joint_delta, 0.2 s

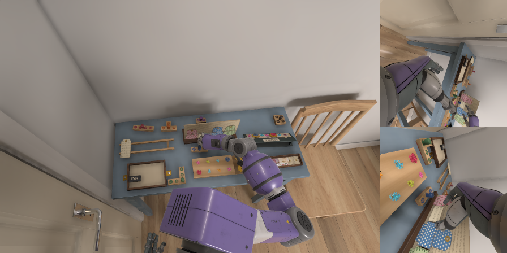R joints -34 9 65 117 84 -44 -99, 136 -563 83, 27 -63 -73, 92 40 0, 35, tips 15 12 124, 15 81 125, 6 44 74, -10 40 66. L joints 12 35 -61 121 11 -18 137, 211 -111 64, 1 -99 14, -58 11 81, 96, tips 15 12 123, 21 -106 124, 4 -106 125, -13 -107 122. Torso joints 465. Base. Camera 89 -126 979, 14 -46 -88, -96 -29 0

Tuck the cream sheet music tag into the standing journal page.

R518577463532398450710500t500500500i500501500m500499499r500500500 L500500500500500500500500 B500500500
